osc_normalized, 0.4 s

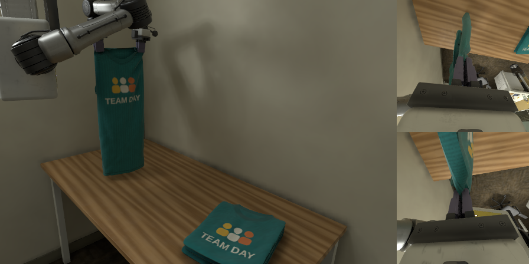R 281 125 681, 6 7 -100, 29 -96 -5, 4. L 494 187 680, -8 3 -100, 28 -96 -5, 4. Base. Camera 99 -1260 690, 44 85 -29, 89 -45 3

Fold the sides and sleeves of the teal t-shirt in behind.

[-0.084, 0.277, -0.010, 0.005, -0.017, -0.013, 0.91, -0.082, 0.266, -0.005, 0.000, 0.000, 0.000, 0.91, 0.000, 0.000, 0.000]
